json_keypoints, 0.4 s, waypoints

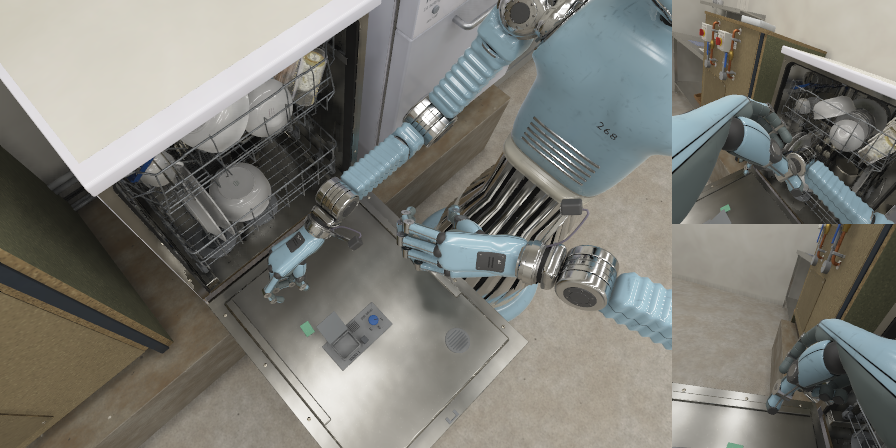R 626 -197 788, 9 36 -93, 97 -23 0, 19, tips 17 59 127, 16 119 127, 6 70 81, -9 63 72, -20 61 63. L 402 -57 1099, -46 -68 -56, -83 56 0, 58, tips 16 -52 128, 25 -126 127, 6 -127 127, -11 -127 122, -27 -130 106. Camera 744 77 1805, -27 -30 -92, -74 67 0
{"right": {"points": [616.0, -241.0, 899.0, 607.2, -192.8, 787.7, 645.4, -202.0, 787.7], "thumb": [16.9, 58.5, 127.4], "index": [16.2, 118.9, 127.3], "middle": [6.5, 69.8, 81.3], "ring": [-9.3, 63.1, 71.6], "little": [-20.5, 60.9, 62.8]}, "left": {"points": [457.4, 25.3, 1166.9, 369.7, -34.9, 1099.1, 434.1, -78.6, 1099.1], "thumb": [16.3, -52.0, 127.7], "index": [24.6, -126.2, 127.2], "middle": [6.2, -126.6, 127.4], "ring": [-11.4, -126.9, 122.5], "little": [-27.3, -129.7, 106.0]}}

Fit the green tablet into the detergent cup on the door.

{"right": {"points": [615.4, -241.4, 796.6, 607.0, -193.1, 685.4, 644.8, -202.2, 685.4], "thumb": [16.5, 59.1, 126.9], "middle": [6.6, 69.3, 81.5], "ring": [-9.6, 62.4, 70.9], "little": [-19.7, 60.9, 62.8]}, "left": {"points": [458.4, 25.2, 1066.3, 370.9, -35.1, 998.4, 435.2, -78.7, 998.7], "thumb": [16.6, -51.0, 127.8], "index": [24.4, -125.9, 126.9], "middle": [6.0, -127.1, 126.7], "ring": [-11.2, -126.9, 122.9], "little": [-27.1, -129.4, 106.0]}}
